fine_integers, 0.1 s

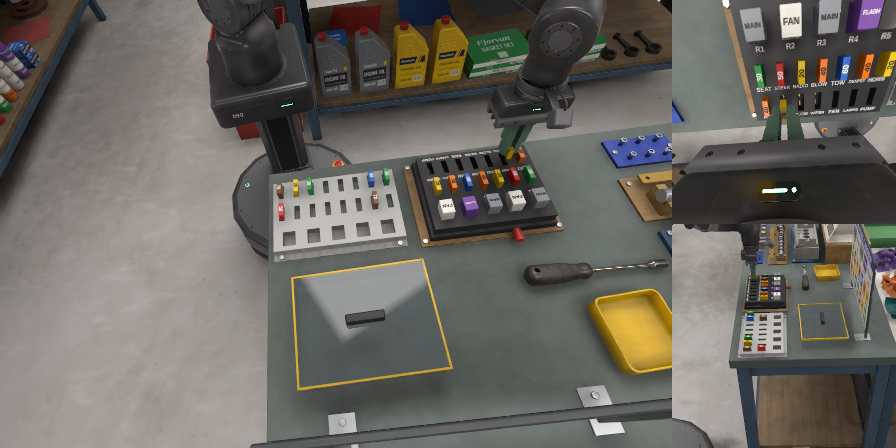R 536 446 74, 0 0 -100, -12 -99 0, 8. Base. Camera 926 81 588, -52 3 -86, 21 97 -9
53569,44563,7432,31335,-1923,-6,771,0,0,0

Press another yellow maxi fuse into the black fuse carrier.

53599,44553,6567,31340,-1923,11,0,7,4,1
